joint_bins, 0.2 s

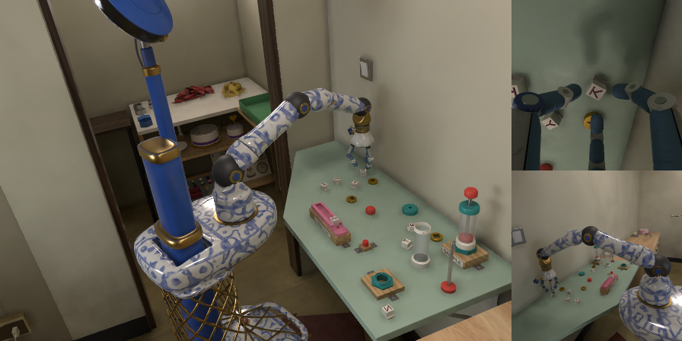R joints 5 59 0 56 -1 65 41, 673 -54 55, 0 -1 -100, 70 -71 1, 44, tips 0 -30 146, 26 15 146, -26 15 146. Torso joints 526. Camera -607 -1179 980, 48 74 -47, 79 -60 -13

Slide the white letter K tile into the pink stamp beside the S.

128 128 128 131 128 125 128 63 128 131 128 125 126 128 132 126 128 128
